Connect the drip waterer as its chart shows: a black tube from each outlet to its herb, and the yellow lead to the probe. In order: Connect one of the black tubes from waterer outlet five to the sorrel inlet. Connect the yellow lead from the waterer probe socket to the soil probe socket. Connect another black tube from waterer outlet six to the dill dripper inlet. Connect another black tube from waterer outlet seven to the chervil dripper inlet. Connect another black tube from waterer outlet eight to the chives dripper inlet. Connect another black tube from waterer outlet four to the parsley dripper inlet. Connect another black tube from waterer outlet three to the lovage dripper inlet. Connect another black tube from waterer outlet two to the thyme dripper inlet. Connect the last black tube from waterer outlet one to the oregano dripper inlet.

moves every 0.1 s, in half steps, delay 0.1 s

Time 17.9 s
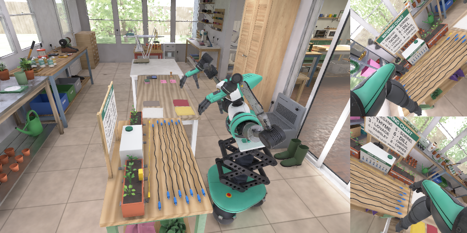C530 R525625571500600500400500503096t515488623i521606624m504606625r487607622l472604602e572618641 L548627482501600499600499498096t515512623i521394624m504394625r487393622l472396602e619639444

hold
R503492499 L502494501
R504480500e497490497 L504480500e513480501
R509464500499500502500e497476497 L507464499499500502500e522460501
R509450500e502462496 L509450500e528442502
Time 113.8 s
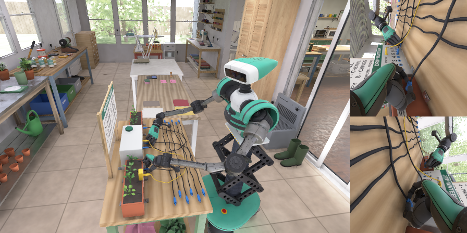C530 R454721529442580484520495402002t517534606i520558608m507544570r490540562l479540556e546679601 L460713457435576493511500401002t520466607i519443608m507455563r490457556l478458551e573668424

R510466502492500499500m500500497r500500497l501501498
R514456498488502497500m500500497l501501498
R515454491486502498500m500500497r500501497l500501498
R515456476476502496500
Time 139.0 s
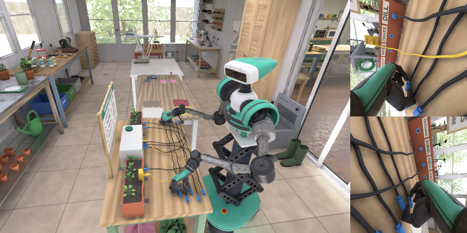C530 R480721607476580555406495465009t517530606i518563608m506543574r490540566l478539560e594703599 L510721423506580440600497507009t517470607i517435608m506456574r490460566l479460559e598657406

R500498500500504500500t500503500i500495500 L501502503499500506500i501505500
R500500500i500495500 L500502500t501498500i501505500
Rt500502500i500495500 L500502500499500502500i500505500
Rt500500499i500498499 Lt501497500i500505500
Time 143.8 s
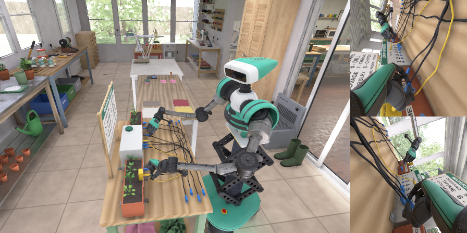C530 R455707531447574458514459410003t518534606i518557608m506545563r490543556l478542551e554689590 L469707439440580491515500401003t518467607i519443609m506454562r490457555l478458550e581656412

R495540498503490488500e474478504 L505534502501502494500
R495536498502492490500 L497530501500502496500
R495522498501494494500 L493520501
R495512498t500507496 L494510499
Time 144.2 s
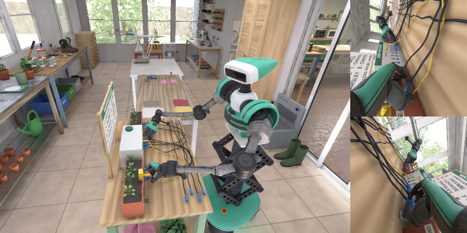C530 R454715530455578456517459410003t519534606i518557608m506545563r490543556l478542551e549686589 L469713439443581492513499401003t518467607i519443609m506454562r490457555l478458550e579659414

R493502497i501492496 L494502499
R492500499t500508496 L492500499
R492498499i502492495 L492498499
R494498499 L494498499
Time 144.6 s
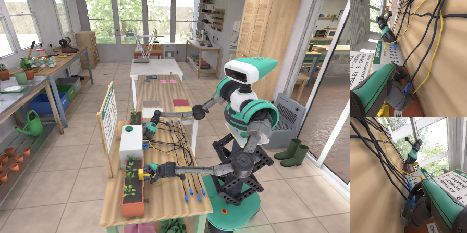C530 R453715530455578456517459410002t518534606i518557608m506545563r490543556l478542551e548684588 L468713439443581492513500401003t518467607i519443609m506454562r490457555l478458550e578659416

R496500500t501509496i502491495 L496498500
R496498500497502501500t501509495 L496498500
R493496501489504504500 L494498499505500502500
R492494503481506507500i501490494 L493498497513500506500
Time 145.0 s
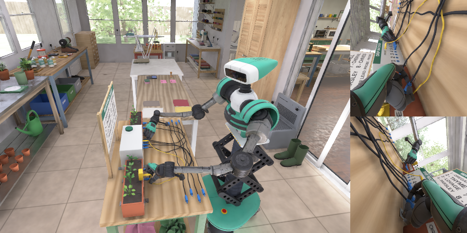C530 R452715529454576454517457411003t519534606i519557608m506545563r490543556l478542551e547684588 L467713439442581493513501401003t518467607i520443609m506454562r490457555l478458550e577659416

R494494504477508512500t500510495 L493500497515500507500t501491495i501509495m500501501
R492492503481510513500t500512494i502488493e518516504 L493498497510500507500t501489494i501511494l500500501
R492494503502508514500t500513493i503487492e512510521 L492498499496500505500t500488494i501512493
R492494503522506514500t500515492i503485491 L492498499484500501500t501486493i502513492
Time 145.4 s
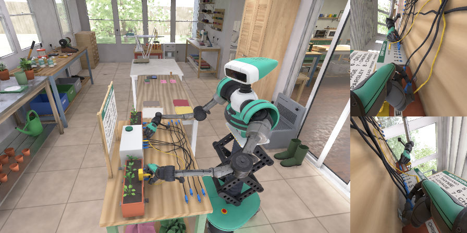C530 R451714530445567450516450415003t519534606i518557608m506545563r490543556l478542551e551687589 L466713439439579497513507401003t519467607i518443608m506455563r490457555l478458551e577661417

R493498501520504509500 L492500499485498500500t501484491i503515491
R495498502509502504500 Lt501483490i504516490
L495500496
hold
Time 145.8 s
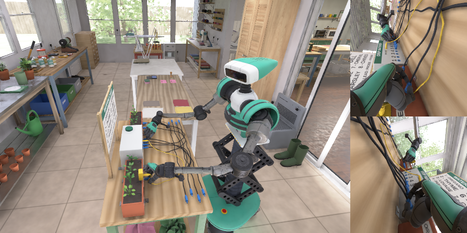C530 R450713530442569457517459410003t520534606i519558608m506545563r490543556l478542551e551687591 L466713439439579492513500401003t519467607i518443608m506455563r490457555l478458551e577660416

Rt500518490i503483488 Lt501480488i504518488r500500501
R494498499t501522486i504479484 L494500495t502476484i505522484
R491498500t501523485i504478483 L491500491t502475483i506523483
R488498501t501524484i505477483 L489500491i505523483
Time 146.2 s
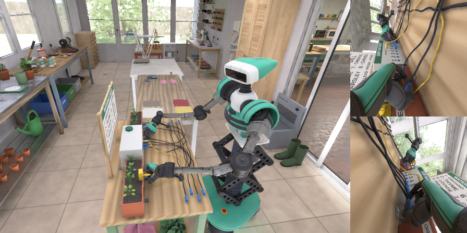C530 R450713530442569457517459410003t520534606i519558608m506545563r490543556l478542551e551687590 L466713439439579492513500401002t519466607i519443608m506455563r490457556l478458551e577660417

R486500502 L486500492
R483500503 L484500491
R481500502 L484500491
R481500502 L483500490
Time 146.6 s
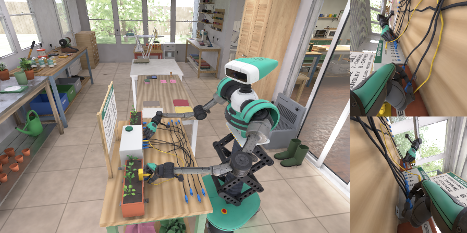C530 R450713530442569457517459410003t521534606i519558608m506545563r490543556l478542551e550686590 L465713439439579492513500401002t519466607i519442608m506455563r490457556l478458551e576660417

R481500502
R479500502 L482502492
R479500502 L481502489
R483502503
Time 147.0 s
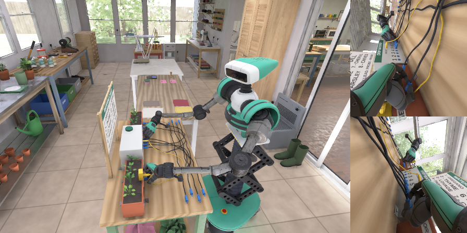C530 R449713530442569457517459411002t521534607i519558608m506545563r490543556l478542551e549686589 L464713439439579492513500401002t520466607i519442608m506455563r490457556l478458551e575660418

L486500492
R483500503
L484500491
hold
hold
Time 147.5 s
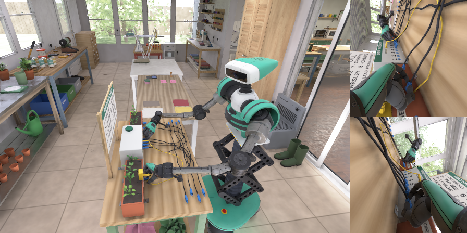C530 R449713530442569457517459411002t521534607i519558608m506545563r490543556l478542551e549685589 L464713439439579492513500401002t520466607i519442608m506455563r490457556l478458551e574660418

hold
R493498501t498513493i502487493 L492498494t500477486i504521485
R500498500t500501500i500499500 L498498499t499488493i502511493m500501505r500502504l501501503
R502498501t500499500i500501500 L500498500t497501498i499497498m500499507r500504505l501503505
R502498501t500498500i499502500 L500498500500500500500t497506500i499491499m500501510r500501505l500501504
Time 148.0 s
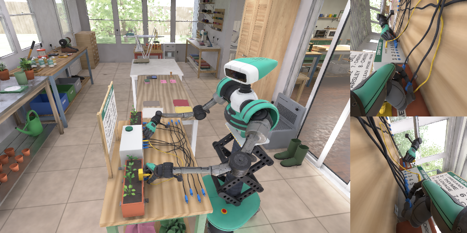C530 R449713530442569458517459410004t521533607i519558608m506545563r490543556l478542551e550687590 L464713439439579492514500401002t520466606i520442608m506456567r490459560l478460554e576660417

R504494502t500498500i499502500 L502494501t497507501i497490500r500500503l500500502
R508490506t500497500i499503500 L508488501r500500502l500500502
R517482512t498494500i499507499m500499504r500498504l500498503 L519478502t499503500i499499500r500500502
R527474519t497496500m500498507r500499503l500499503 L533466504i500501500r500500502e534478469
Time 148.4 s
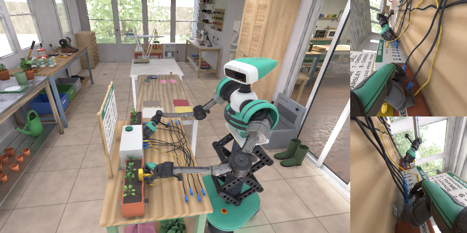C530 R450711531442569458517459410010t521529607i518562608m506544564r490543557l478542551e552687592 L465710439439579492513500401013t517473607i517433608m506457574r490460563l478461557e577659416

R538466533501506498500t497499500m500498507r500498507l501498506 L554446507t500500499r500500502l501500502
R546464548504516495500m500500506r500500504l500500504 L572428511t500499500r500500502
R550472558509532491500m500501504r500500504l500500503 L584422509
R551484563512546488500m500501503r500500502l500500502 L586426504500496500500
